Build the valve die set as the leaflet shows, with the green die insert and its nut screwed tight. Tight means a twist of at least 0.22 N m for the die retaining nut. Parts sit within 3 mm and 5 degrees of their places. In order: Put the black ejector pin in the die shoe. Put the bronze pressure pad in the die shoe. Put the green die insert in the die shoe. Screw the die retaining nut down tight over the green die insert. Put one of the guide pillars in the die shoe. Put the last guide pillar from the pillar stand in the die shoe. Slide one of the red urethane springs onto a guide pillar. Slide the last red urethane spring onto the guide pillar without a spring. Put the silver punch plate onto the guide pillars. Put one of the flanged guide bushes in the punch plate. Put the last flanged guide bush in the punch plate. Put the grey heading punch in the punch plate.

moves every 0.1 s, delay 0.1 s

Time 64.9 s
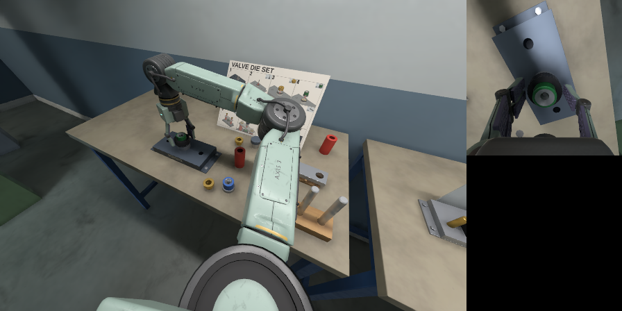C546 R444599368500600500432500427070e524556329 E510546

R500500500500443500500
R500500500500443500500
R499501500500442500500e500500500
R500500500500442500500e501493498
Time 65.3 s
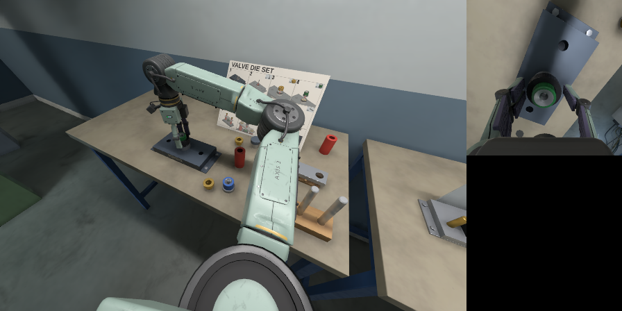C546 R444599367500600500508500400070e523557329 E510546

R501499500500442500500
R500500499500442500500
R500501500500442500500e501498499
R500500500500441500500
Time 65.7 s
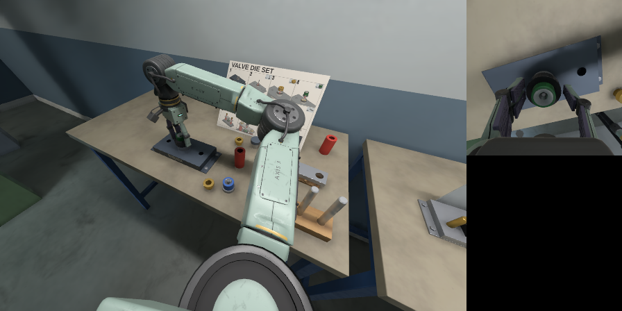C546 R444599367500600500580500440070e523557329 E510546

R501499500500442500500
R500500500500441500500
R500500500500442500500e501494498
R500500499500444500500
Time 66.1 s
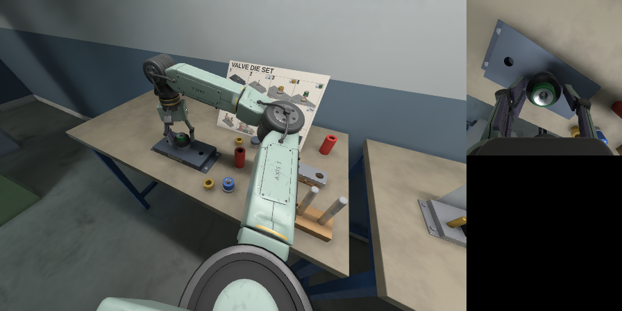C546 R444599367500600500598500519070e524558329 E510546

R500500500500455500500
R500501501500467500500
R500500501500482500500
hold
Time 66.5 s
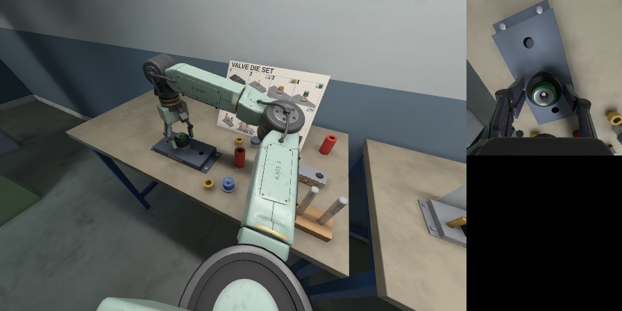C546 R444599367500600500571500570070e524558329 E510546

R500500500500499500500
R500501500500500500477
hold
hold
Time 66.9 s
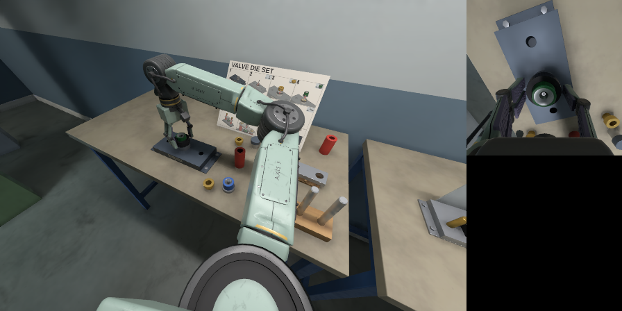C546 R444599367500600500569500572066e524558329 E510546

hold
hold
hold
hold
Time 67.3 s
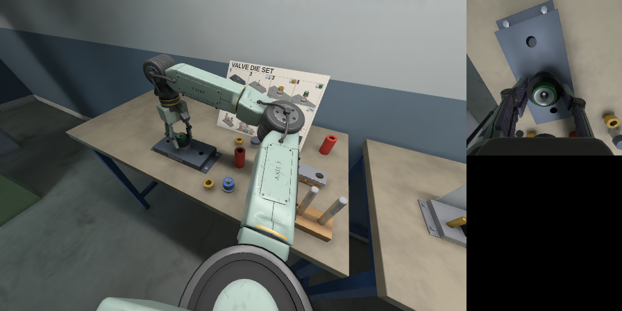C546 R444599367500600500570500572058e524558329 E510546

hold
hold
hold
R500500500500508500500
R500500500500519500500
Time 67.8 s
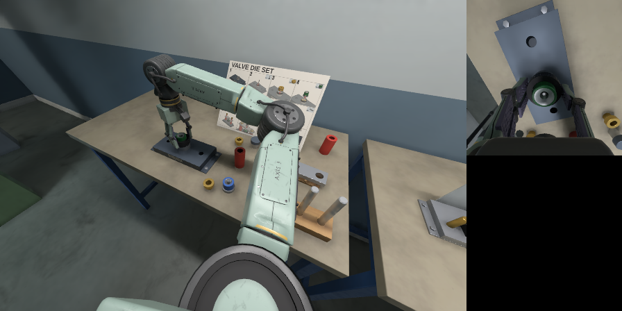C546 R444599367500600500570500572058e524558329 E510546

R500500500500536500500
R500500500500550500500e501487496
R500500500500557500500
R500500500500558500500
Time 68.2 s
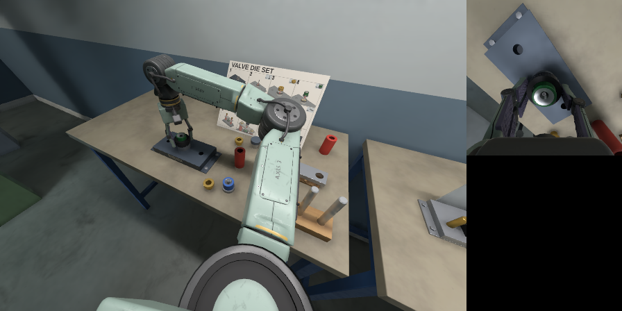C546 R444599367500600500594500533058e524555328 E510546

R500500501500557500500
R501500501500558500500
R501500501500559500500
R501500501500558500500
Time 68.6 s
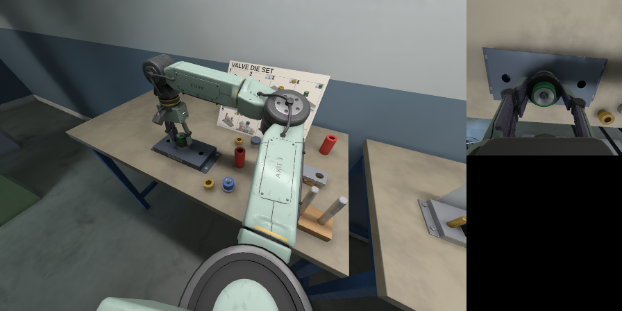C546 R444599367500600500588500453058e524550327 E510546

R501500501500557500500
R501500500500558500500e500498499
R501500500500557500500
R501500500500558500500e500502501
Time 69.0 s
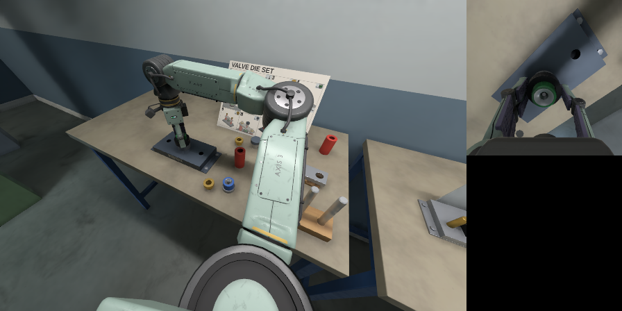C546 R444599367500600500523500403058e524546325 E510546

R501500500500558500500e500502501
R502499500500558500500
R502499500500557500500e500502501
R502499500500558500500
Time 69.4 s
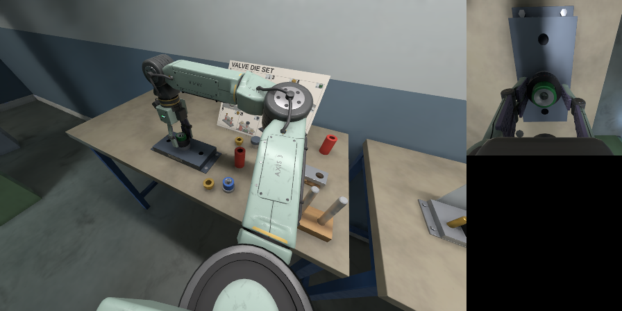C546 R444599367500600500444500417058e523545325 E510546

R501499499500559500500e500500500
R501499500499558500500e501503501
R501499499499558500500
R501499499500559500500e501501500
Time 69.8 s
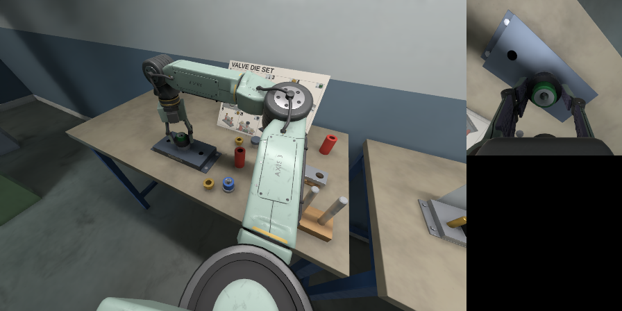C546 R444599368500600500401500486058e523546325 E510546

R501499499500558500500e501504501
R501499499500557500500
R501499499500557500500e501501500
R501499499500556501500
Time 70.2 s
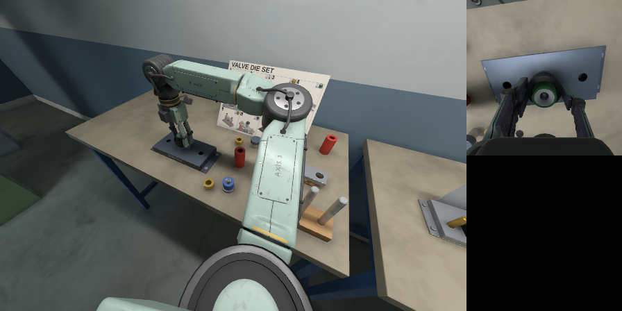C546 R444599367500600500423500564058e523546325 E510546

R501499499500546501500e502499499
R500499499500534500515
R500499499500518500511
hold
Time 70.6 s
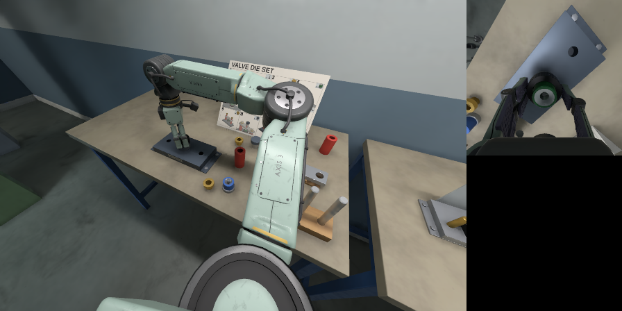C546 R444599367500600500480500598060e523546325 E510546

hold
R500500501500498500500
R500500501500491500500
R500500500500482500500
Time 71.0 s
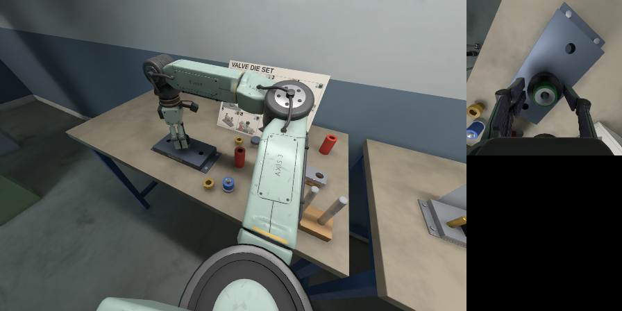C546 R444599367500600500484500599069e524545325 E510546

R500500500500465500500
R500501500500451500500
R499501500500444500500
R499500500500442500500
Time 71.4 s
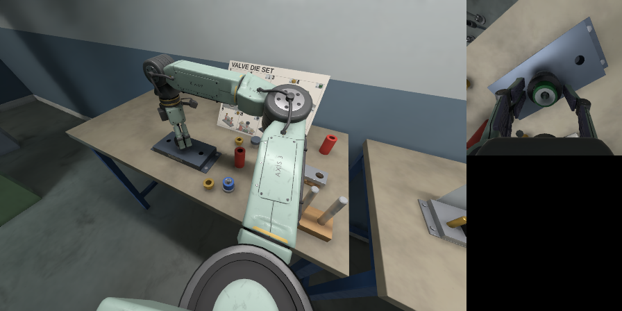C546 R444599368500600500442500582069e524548326 E510546

R500500500500443500500
R500500500500442500500
R500500500500441500500
R499500500500441500500
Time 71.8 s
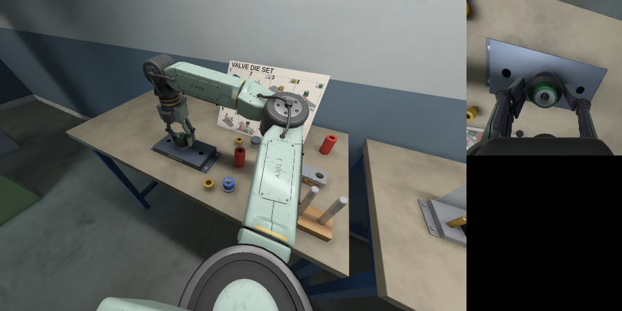C546 R444599367500600500401500513069e524553328 E510546

R500500500500442500500e499513504
R500500500500442500500
R500500500500442500500e501498499
R499500500500442500500
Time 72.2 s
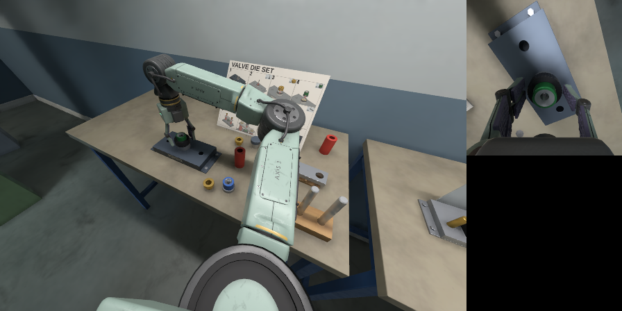C546 R444599367500600500425500434069e524558329 E510546

R500500499500443500500
R500501499500442500500e500500500
R500500500500441500500e501494498
R500499500500443500500
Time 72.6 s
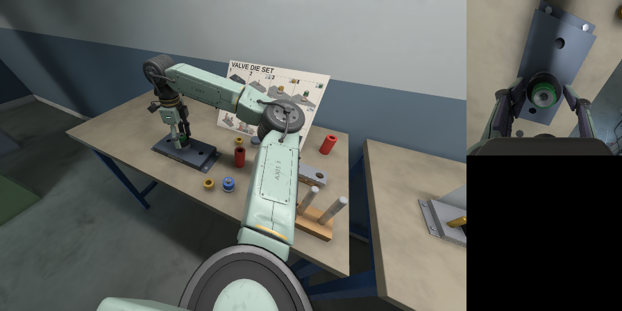C546 R444599367500600500499500400069e524557329 E510546

R500500500500442500500
R500501500500442500500e500501500
R500500500500441500500e501495498
R501499500500442500500
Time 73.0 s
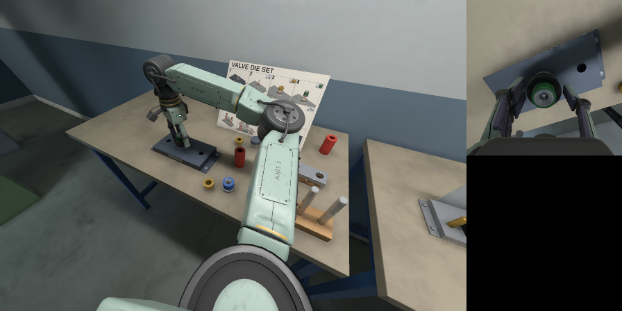C546 R444599367500600500573500431069e524557329 E510546

R501500500500443500500
R500501500500442500500e500496499
R500500500500442500500
R500499500501444500500
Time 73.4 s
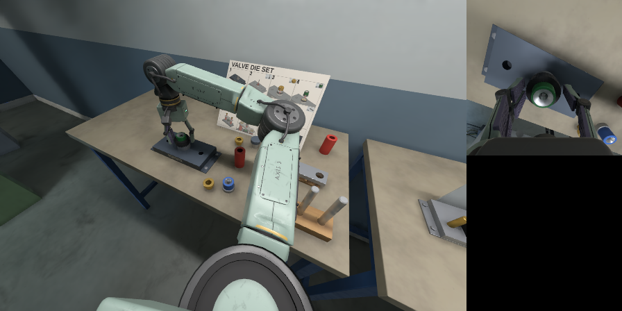C546 R444599367500600500600500509069e524557329 E510546

R500500500500454500500
R500500500500468500500
R500500500500482500500
hold
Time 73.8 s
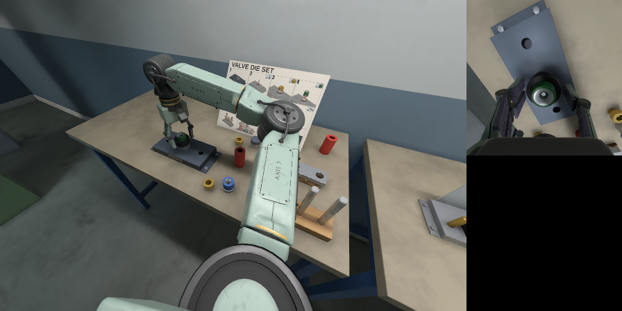C546 R444599367500600500573500568069e524558329 E510546

hold
R500500500500501500478
hold
R500500500500500500500
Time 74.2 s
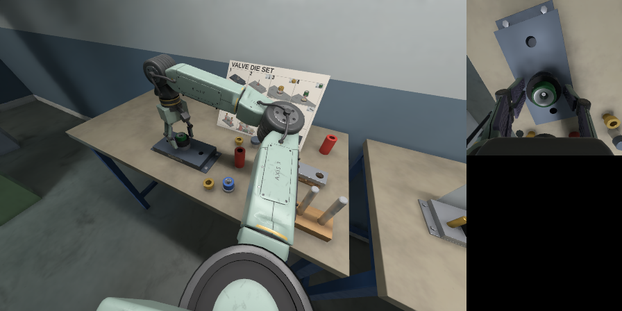C546 R444599367500600500570500572069e524558329 E510546

hold
hold
hold
hold
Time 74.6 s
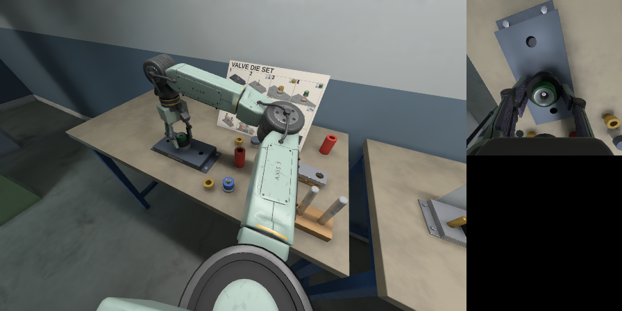C546 R444599367500600500569500572059e524558329 E510546

hold
hold
hold
R500500500500508500500
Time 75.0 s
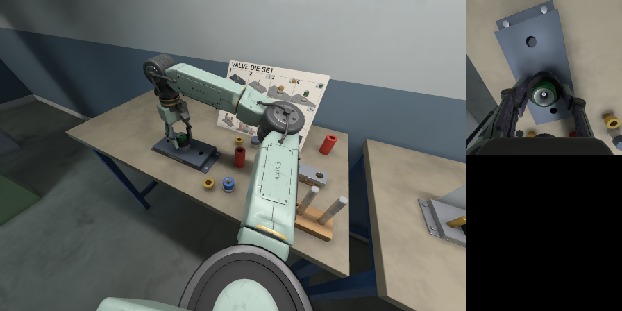C546 R444599367500600500569500572058e524558329 E510546

R500500500500519500500
R500500500500532500500
R500500500500542500500
R500500500500546500500
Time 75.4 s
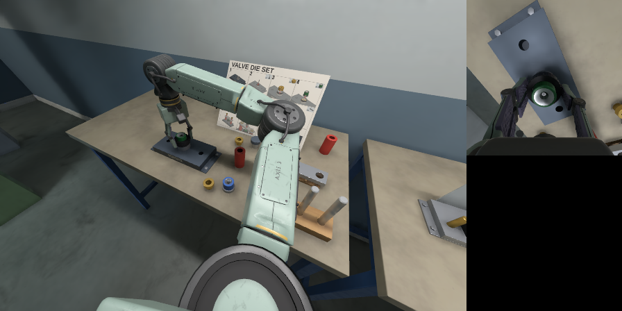C546 R444599367500600500586500552058e524557329 E510546

R500500500500548500500
R500500500500549500500
R500500500500548500500
R500500501500548500500
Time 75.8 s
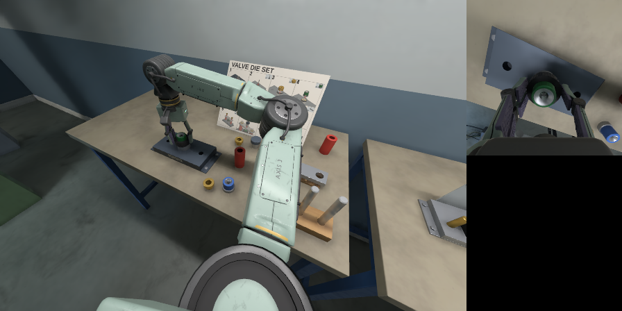C546 R444599367500600500599500486058e524554328 E510546

R500500501500549500500
R501500501500548500500e499487496
R501500501500549500500
R501500501500549500500
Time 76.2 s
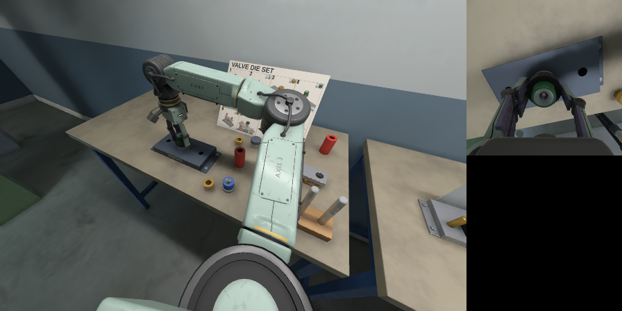C546 R444599367500600500568500426058e524550327 E510546

R501500501500547500500
R501500500500546500500e500500500
R501500500500543499500
R501500500500536499500
